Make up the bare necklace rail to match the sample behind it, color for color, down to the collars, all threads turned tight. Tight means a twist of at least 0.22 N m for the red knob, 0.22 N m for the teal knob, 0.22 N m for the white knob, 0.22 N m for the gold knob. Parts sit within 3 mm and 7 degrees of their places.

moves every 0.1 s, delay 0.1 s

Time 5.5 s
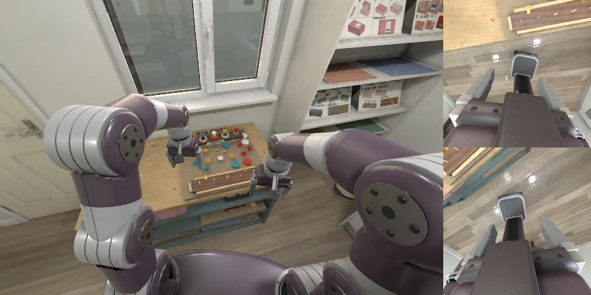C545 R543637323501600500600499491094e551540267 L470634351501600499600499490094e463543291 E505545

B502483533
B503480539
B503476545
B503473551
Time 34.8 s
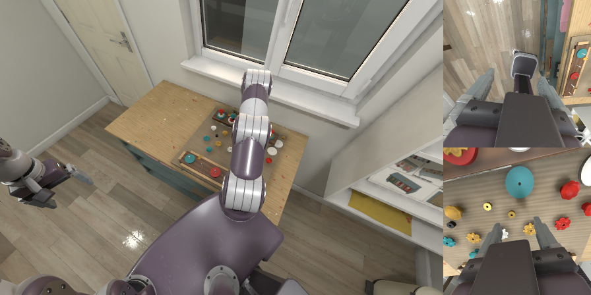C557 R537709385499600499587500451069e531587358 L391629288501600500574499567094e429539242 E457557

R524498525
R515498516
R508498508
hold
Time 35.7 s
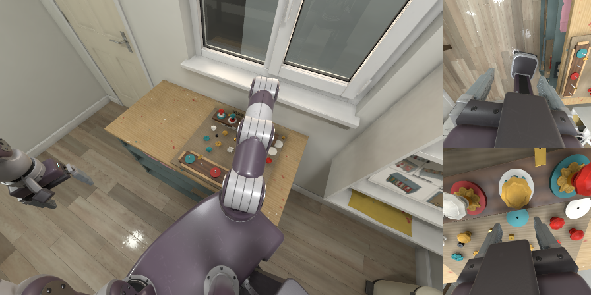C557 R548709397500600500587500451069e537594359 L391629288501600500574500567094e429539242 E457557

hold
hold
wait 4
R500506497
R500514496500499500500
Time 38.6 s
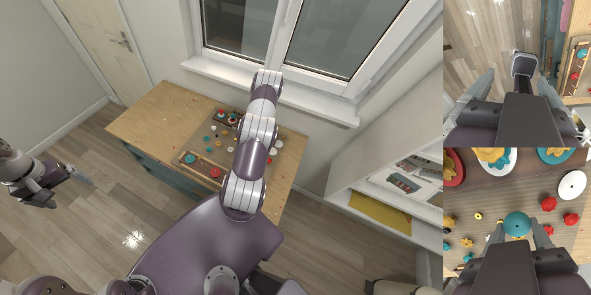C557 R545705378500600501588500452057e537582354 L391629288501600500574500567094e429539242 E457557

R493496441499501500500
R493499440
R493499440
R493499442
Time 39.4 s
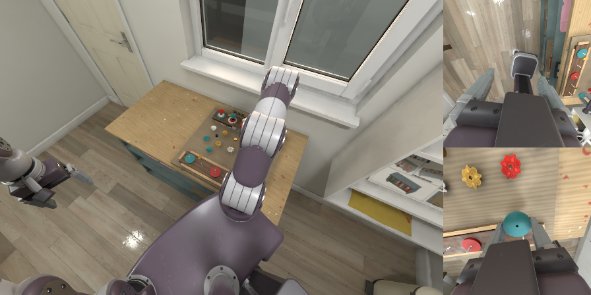C557 R539704335500600500587501451057e543578346 L391629289501600500574500567094e429539242 E457557

hold
hold
hold
hold
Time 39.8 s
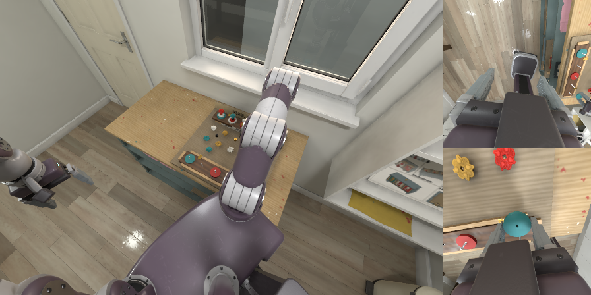C557 R538704333500600500587500451057e543578346 L391629289501600500574499567094e429539242 E457557

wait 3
R494500489
R488502479
R485502474
R485502475
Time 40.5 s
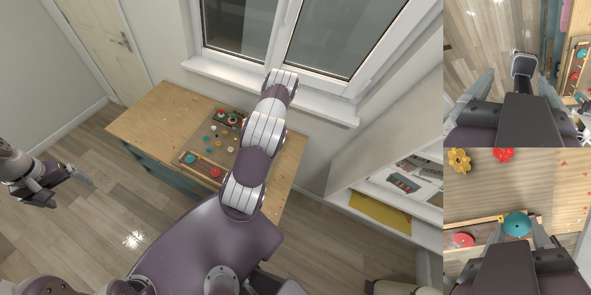C557 R535705328500600500587500451057e542581347 L391629289501600500574500567094e429539242 E457557

R489501480
R493501486e498510504
R497501493e499507504
R499502497e501505503
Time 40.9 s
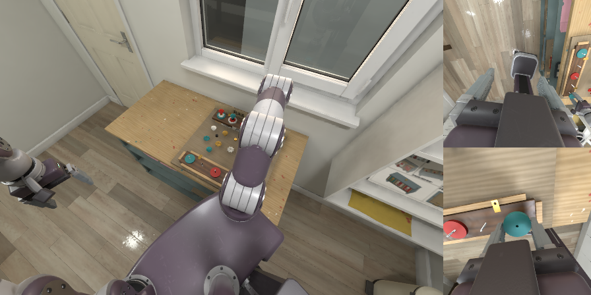C557 R531706321500600500587500451057e541586349 L391630289501600500574499567094e429539242 E457557

R500504499
R500504499
R500503499
hold
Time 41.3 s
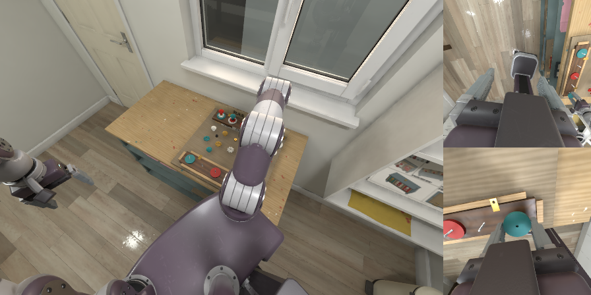C557 R531708321500600500587500451057e542588349 L391630289501600500574499567094e429539242 E457557

hold
hold
R500504499
R500510499
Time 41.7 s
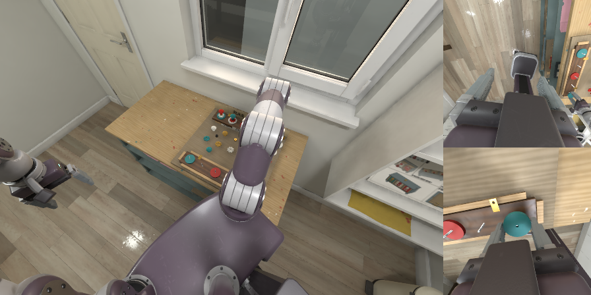C557 R531708321500600500587500451057e542588349 L391630289501600500574499567094e429539242 E457557

R500514499
R500514500
R500511499
R500507499
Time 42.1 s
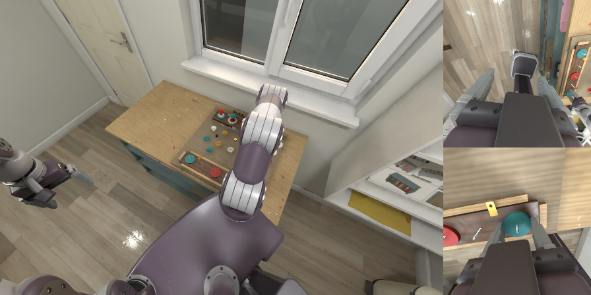C557 R531715321500600500587500451057e542595351 L391630289501600500574499567094e429539242 E457557

R500503499
hold
hold
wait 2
R500500499500500500512
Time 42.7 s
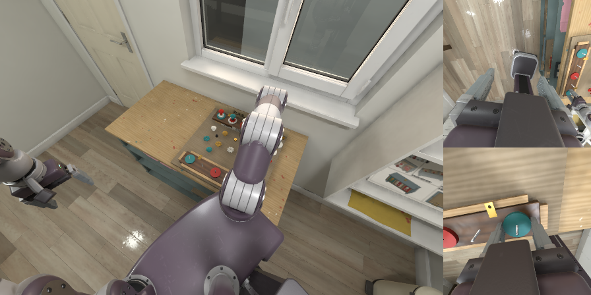C557 R531715321500600500587500451057e542596351 L391630289501600500574499567094e429539242 E457557

hold
hold
hold
R500497500
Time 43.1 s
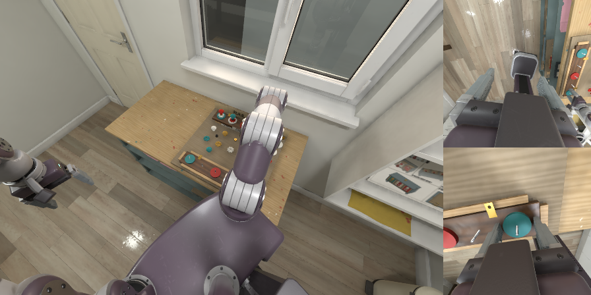C557 R531716321500600500587500451069e542596351 L391630289501600500574500567094e429539242 E457557

R504489504
R509482510
R520483523500501500500
R530490535
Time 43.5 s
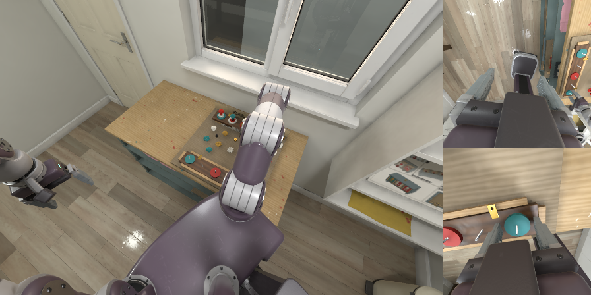C557 R534711324500600500587500451069e545588348 L391630289501600500574499567094e429539242 E457557

R536495542500502500500
R536498543500502500500
R536499543500502500500
R536499543501502500500
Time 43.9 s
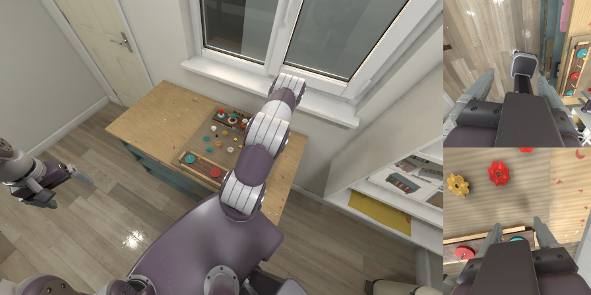C557 R546710339500600500586500449069e550583346 L390630289501600500574499567094e429539242 E457557

R536499543501502499500
R535498543502502499500
R535498543502502499500
R535499542503502499500
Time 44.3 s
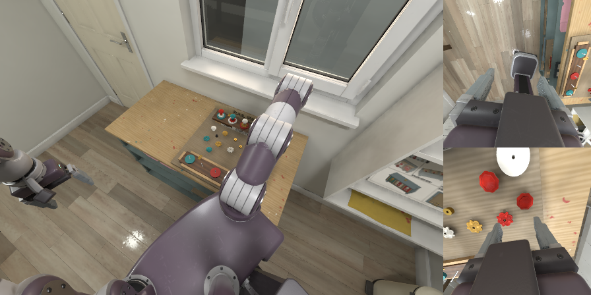C557 R564710360500600501584500446069e555585346 L391630289501600500574499567094e429539242 E457557

R534499540503502498500
R531499536
R522499526502501499500
R515499517502501499500
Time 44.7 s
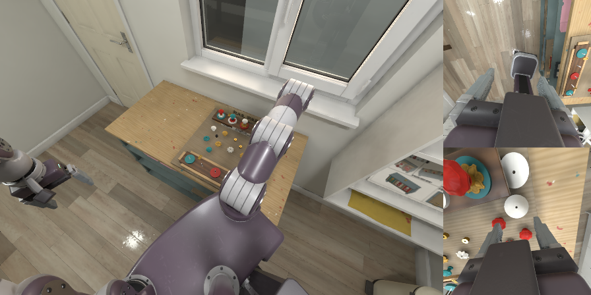C557 R577710376502600503583500444069e558591348 L390630288501600500574499567094e429539242 E457557

R507498508
hold
hold
hold
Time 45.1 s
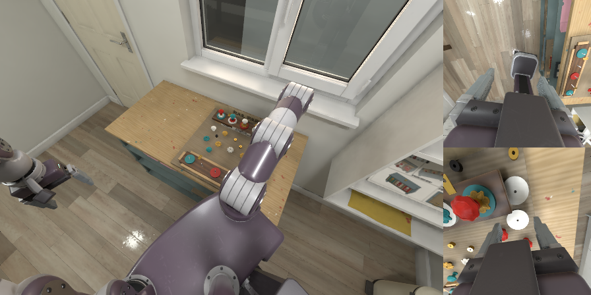C557 R580710379502600504583500444069e559592348 L390630288501600500574499567094e429539242 E457557

hold
hold
hold
R500507499500499500500
R500516498500498500500
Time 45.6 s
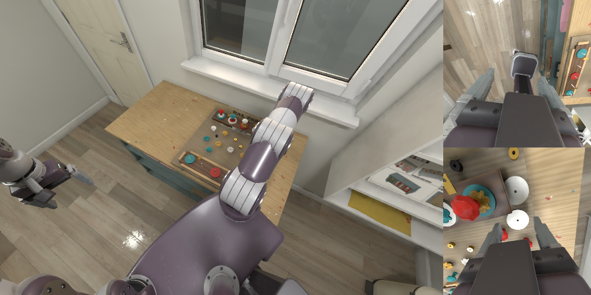C557 R580711379503600504583500444069e559593348 L390630288501600500574499567094e429539242 E457557

R500521498
R500521499
R500516499
R500510499
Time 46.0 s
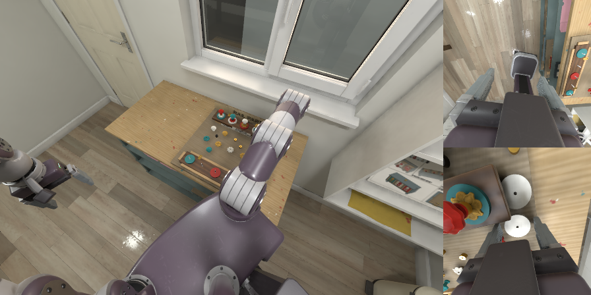C557 R580719379502600504584500445069e560600349 L390630288501600500574500567094e429539242 E457557

R499505498
hold
hold
hold
R500499499500500500482
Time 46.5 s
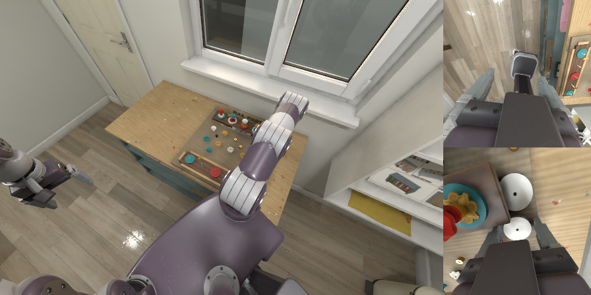C557 R580721379503600504584500445069e560601350 L390630288501600500574499567094e429539242 E457557

hold
hold
hold
R500493499501500500492
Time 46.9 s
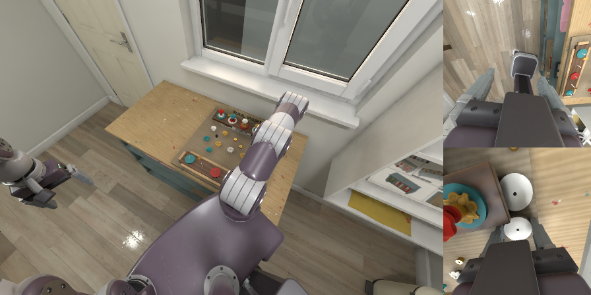C557 R580721379503600504584500445057e560602350 L390630288501600500574500567094e429539242 E457557

R500482499
R493470498500500500500
R482463496
R468467494498499501500
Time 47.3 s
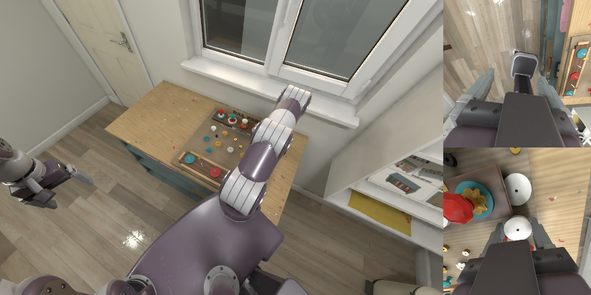C557 R577710378503600505584500445057e557591348 L390630288501600500574500567094e428539242 E457557

R455481492
R447493490497499502500
R446498490497499502500
R446499490498498502500
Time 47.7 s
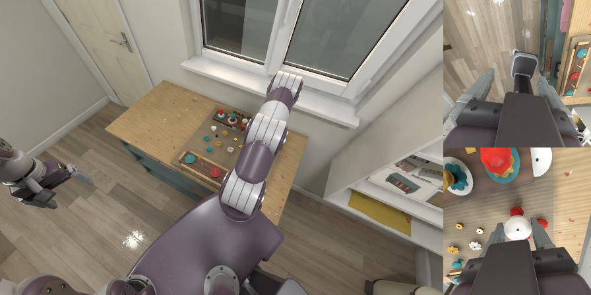C557 R557705375502600501584499447057e545583351 L390630288501600500574500567094e429539242 E457557

R445499490
R444499489499499501500
R445499489499499501500
R445499490
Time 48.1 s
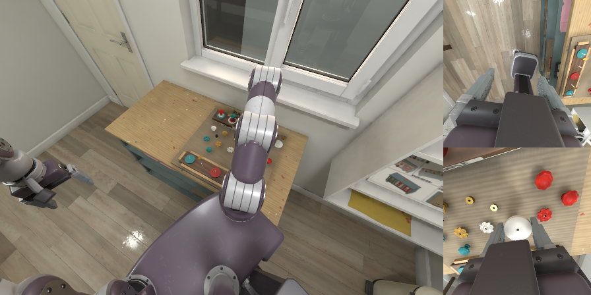C557 R535705372501600500585499448057e530580353 L391630288501600500574500567094e429539242 E457557

R445500490500499501500
R445499490500499501500
R446499490500498501500
R445499489
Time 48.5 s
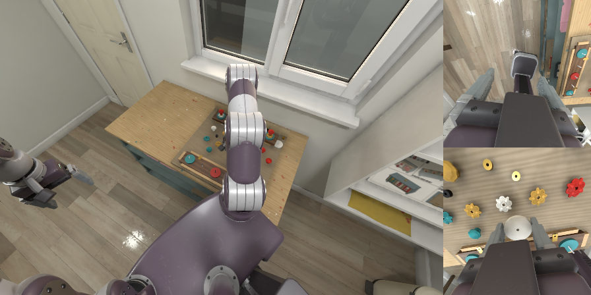C557 R513705369501600500586500449057e513579353 L391630288501600500574500567094e429539242 E457557

R444499489
R446499490500499501500
R451499491
R460499492500499501500
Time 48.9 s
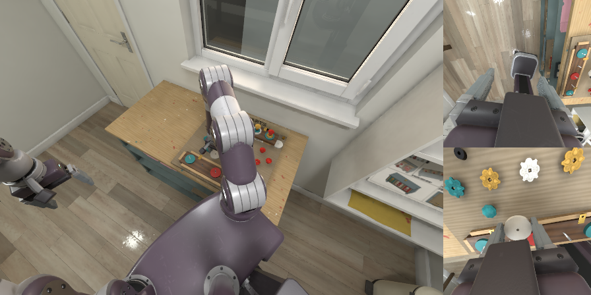C557 R491705365501600500587500451057e495579350 L391630288501600500574500567094e430539242 E457557

R471499495
R483499497
hold
R499500499
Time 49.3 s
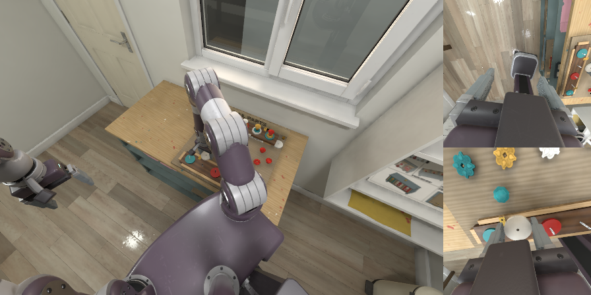C557 R483705364500600500587500451057e489580348 L391630288501600500574499567094e430539242 E457557

hold
hold
hold
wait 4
R496500491
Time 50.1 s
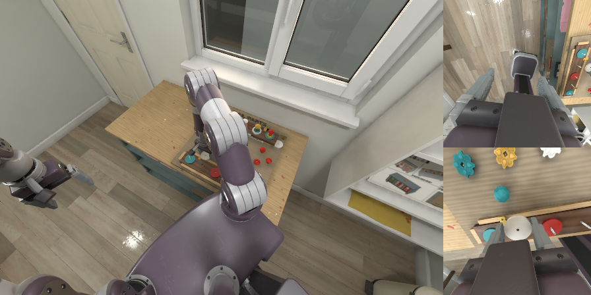C557 R483705364500600500587500451057e489580348 L391630288501600500574499567094e429539242 E457557

R492501483
R490502479
R490502480
R492501484
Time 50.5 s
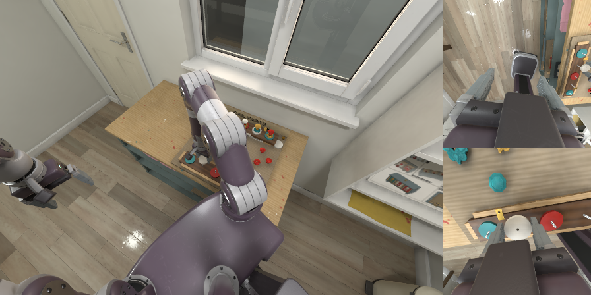C557 R479706357500600500587500451057e485580345 L391630288501600500574499567094e430539242 E457557

R495501489
R498501494
R500502497
R500503499
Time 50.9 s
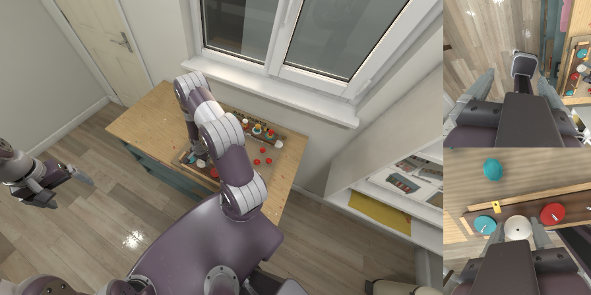C557 R478707354500600500587500451057e483580344 L391630288501600500574499567094e430539242 E457557

R500504500
hold
hold
hold
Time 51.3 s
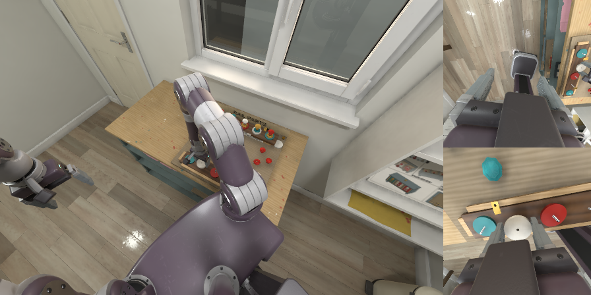C557 R478708354500600500587500451057e482582345 L391630288501600500574499567094e430539242 E457557

R501504499
R501510499
R500514499
R500514499
R500511499
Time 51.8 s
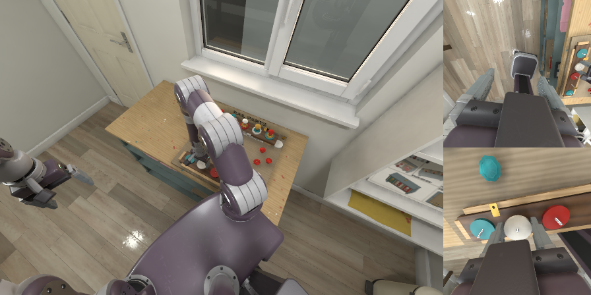C557 R478713354500600500587500451057e481587346 L391630288501600500574499567094e429539242 E457557

R501508499
hold
hold
hold
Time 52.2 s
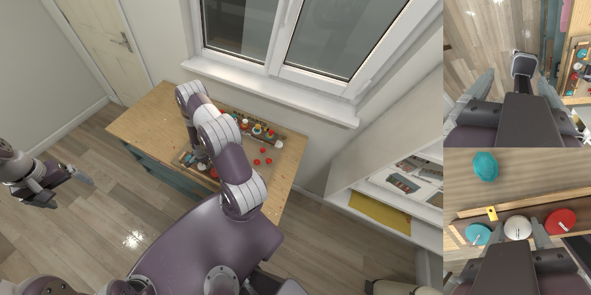C557 R478716354500600500587500451057e481589347 L391630288501600500574499567094e430539242 E457557

R500499499500500500512
hold
hold
hold
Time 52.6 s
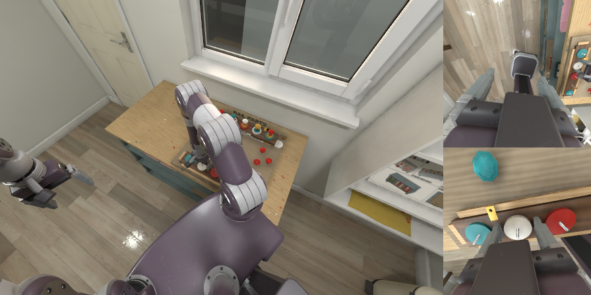C557 R478716354500600500587500451069e481589347 L391630288501600500574499567094e430539242 E457557

R501493500
R502481500
R506468501500499500500
R513457503500498500500
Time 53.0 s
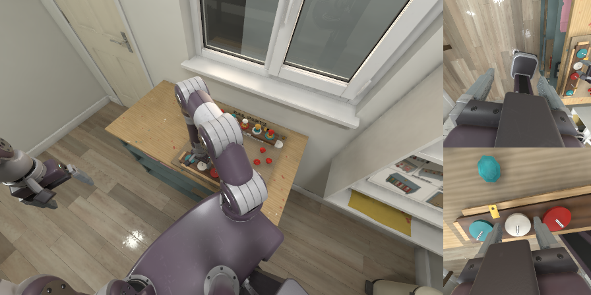C557 R478711354500600500587500451069e482586346 L391630288501600500574499567094e430539242 E457557

R523454506500493500500
R534460509499487500500
R543469513499483499500
R548479515499481499500
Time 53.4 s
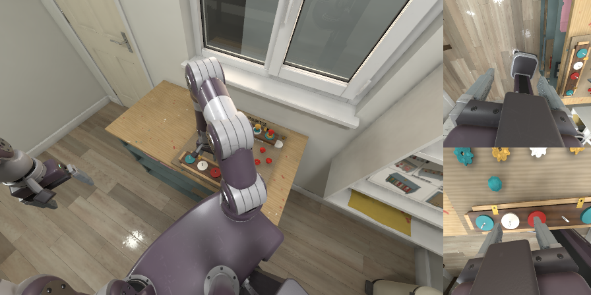C557 R491693359499600500594501466069e497567343 L391630288501600500574499567094e429539242 E457557

R552488516500481499500
R554495517500481499500
R554498517500481499500
R555499516500480499500
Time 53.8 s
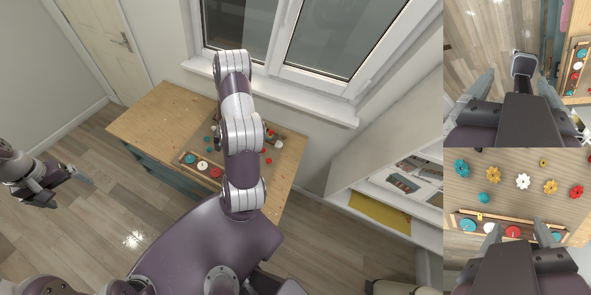C557 R513690366499600500600501493069e514565345 L391630288501600500574499567094e429539242 E457557

R554499516500481499500
R554499516500481499500
R554499516501481499500
R554500516501481499500
